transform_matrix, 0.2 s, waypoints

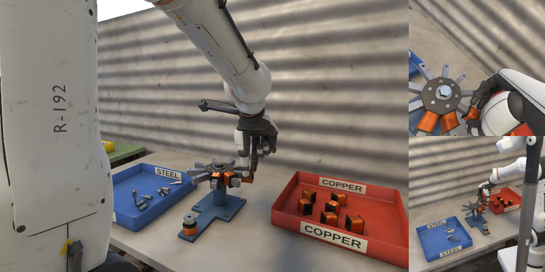R 593 134 147, 0 0 -100, 94 34 0, 33, tips 22 39 177, 34 94 178, 9 93 178, -14 57 94, -31 56 84. Base. Camera 33 -207 414, 71 66 -24, 67 -74 -3
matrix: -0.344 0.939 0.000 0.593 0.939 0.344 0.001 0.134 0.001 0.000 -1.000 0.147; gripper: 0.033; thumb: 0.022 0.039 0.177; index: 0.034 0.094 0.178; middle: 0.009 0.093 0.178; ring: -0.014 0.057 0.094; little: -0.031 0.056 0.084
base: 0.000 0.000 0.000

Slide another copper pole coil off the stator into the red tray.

gripper: 0.023; thumb: 0.022 0.044 0.177; index: 0.034 0.090 0.178; middle: 0.009 0.087 0.178; little: -0.030 0.056 0.084
